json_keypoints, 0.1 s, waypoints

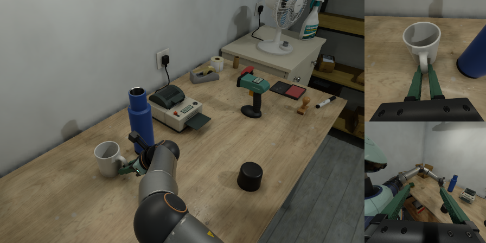R 282 -88 420, 1 98 -18, 100 0 4, 80. L 579 587 34, 38 63 -68, 86 -51 0, 14. Camera 25 432 672, 78 -5 -63, -7 -100 0
{"right": {"points": [281.5, -206.0, 441.6, 232.5, -87.8, 418.6, 332.5, -88.0, 422.1]}, "left": {"points": [534.0, 510.9, 115.2, 593.7, 578.3, 34.1, 564.7, 595.5, 34.1]}}

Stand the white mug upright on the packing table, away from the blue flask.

{"right": {"points": [280.9, -206.3, 442.5, 231.9, -88.1, 419.5, 331.8, -88.3, 423.0]}, "left": {"points": [533.8, 510.2, 116.1, 603.2, 572.4, 35.6, 555.2, 600.9, 35.6]}}
